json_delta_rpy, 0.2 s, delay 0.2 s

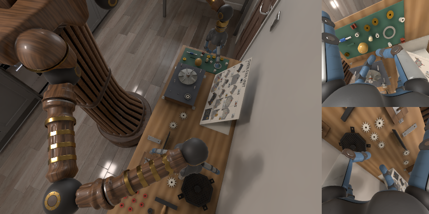R 632 -436 1137, 0 0 -100, 10 99 0, 44, tips 0 -32 179, 146 0 157, 0 32 179, -146 0 157. L 709 348 1023, 1 -5 -100, 96 29 0, 6, tips 0 15 175, 139 0 164, 0 -11 173, -142 0 161. Base. Camera 559 -538 1938, -11 39 -91, 98 22 -2

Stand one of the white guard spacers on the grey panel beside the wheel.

{"right": {"position": {"x": -0.1, "y": 0.4, "z": 0.2}, "grip": 0.22}, "left": {"position": {"x": 40.0, "y": 25.2, "z": -0.6}, "rotation": {"roll": -0.6, "pitch": -0.1, "yaw": 4.4}, "grip": 0.12, "index": {"index_x": 0.9, "index_y": 0.0, "index_z": -1.0}}}
